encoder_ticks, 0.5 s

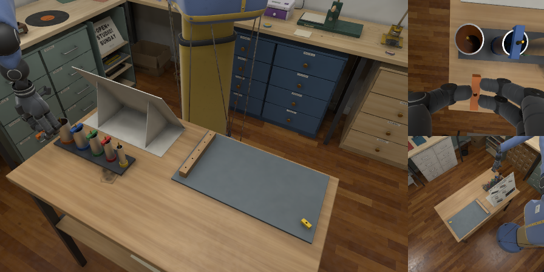R joints 5 99 -41 102 -53 1 52, 441 -799 128, 1 -1 -100, 68 73 0, 9, tips 0 -17 158, 15 15 160, -15 14 159. Torso joints 932. Base. Camera 1317 -475 853, -68 22 -70, 28 96 3
2102,3178,1585,3210,1447,2059,2640,9,0,-17,158,15,15,160,-15,14,159,932,0,0,2048

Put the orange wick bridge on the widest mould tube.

2117,3258,1499,3289,1531,2079,2677,0,0,-14,156,15,11,158,-15,11,158,932,0,0,2048
